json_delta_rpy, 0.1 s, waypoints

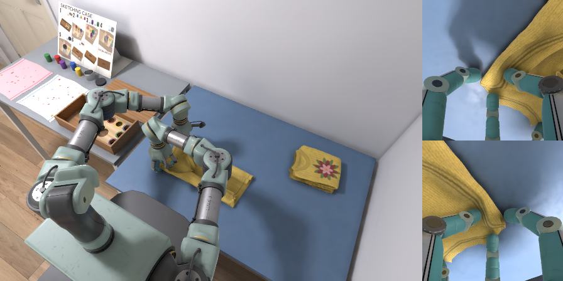R 424 176 17, 0 -1 -100, -42 91 -1, 35, tips 0 -25 146, 22 13 147, -22 13 146. L 567 171 17, 0 -1 -100, -42 -91 1, 35, tips 0 25 147, 22 -13 147, -22 -13 147. Base. Camera -24 -304 1016, 53 30 -79, 50 -86 1

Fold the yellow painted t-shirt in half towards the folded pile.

{"right": {"position": {"x": 0.0, "y": 0.0, "z": -1.7}, "rotation": {"roll": 0.6, "pitch": 0.0, "yaw": 0.0}, "grip": 0.01, "thumb": {"thumb_x": 0.0, "thumb_y": 15.3, "thumb_z": -6.0}, "index": {"index_x": -19.5, "index_y": -11.2, "index_z": -9.1}, "middle": {"middle_x": 19.5, "middle_y": -11.2, "middle_z": -9.1}}, "left": {"position": {"x": 0.1, "y": 0.1, "z": -3.2}, "rotation": {"roll": 0.3, "pitch": -0.1, "yaw": 0.2}, "grip": 0.06, "thumb": {"thumb_x": 0.0, "thumb_y": -11.2, "thumb_z": -4.2}, "index": {"index_x": -14.5, "index_y": 8.3, "index_z": -6.3}, "middle": {"middle_x": 15.5, "middle_y": 8.3, "middle_z": -6.3}}, "base": {"forward": 0.3, "left": 0.0, "turn_left": 0.0}}
